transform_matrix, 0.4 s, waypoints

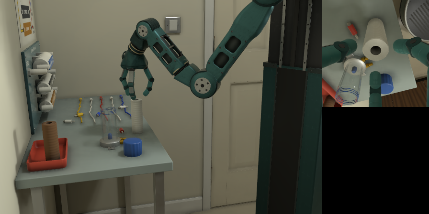R 306 -387 151, 0 0 -100, -24 97 0, 56, tips 0 -37 152, 31 18 152, -31 18 152. Base. Camera 977 670 440, -57 -77 -27, -80 60 -2
matrix: -0.971 -0.237 -0.003 0.306 -0.237 0.971 -0.001 -0.387 0.004 0.000 -1.000 0.151; gripper: 0.056; thumb: 0.000 -0.037 0.152; index: 0.031 0.018 0.152; middle: -0.031 0.018 0.152
base: 0.000 0.000 0.000

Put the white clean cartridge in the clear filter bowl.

matrix: -0.971 -0.238 -0.003 0.307 -0.238 0.971 -0.002 -0.385 0.004 -0.001 -1.000 0.124; gripper: 0.054; thumb: 0.000 -0.035 0.152; index: 0.032 0.018 0.152; middle: -0.032 0.018 0.152
